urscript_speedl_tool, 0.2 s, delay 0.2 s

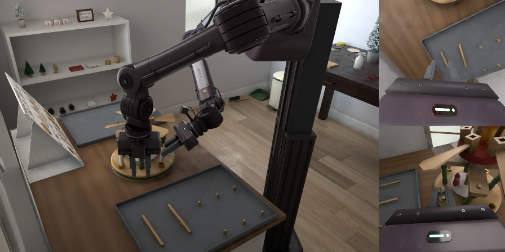R -79 652 952, -81 52 -27, -32 0 95, 15. L -126 577 738, 0 100 0, 100 0 6, 28. Base. Camera 747, 1 50 87, 100 -2 0

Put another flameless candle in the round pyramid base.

speedl(in_tool([-0.011, 0.000, 0.009, 0.00, 0.00, 0.00]), a=5) # right
rq_move(255) # right
speedl(in_tool([0.000, 0.000, 0.000, 0.00, 0.00, 0.00]), a=5) # left
rq_move(189) # left
set_base([0.000, 0.000, 0.00])
